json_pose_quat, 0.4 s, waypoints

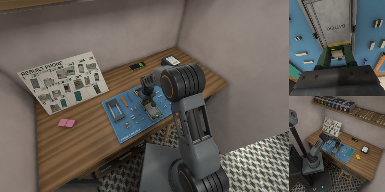R 470 236 37, 0 -1 -100, -65 76 -1, 39. Base. Head 10 53. Camera 13 179 696, 60 10 -80, 17 -99 0
{"arm": {"position": [0.470, 0.236, 0.037], "rotation": [0.000, 0.349, -0.937, 0.004], "gripper": 0.039}, "base": [0.000, 0.000, 0.000], "head": [0.168, 0.920]}

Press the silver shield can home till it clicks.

{"arm": {"position": [0.472, 0.233, 0.043], "rotation": [0.000, 0.348, -0.937, 0.003], "gripper": 0.034}}
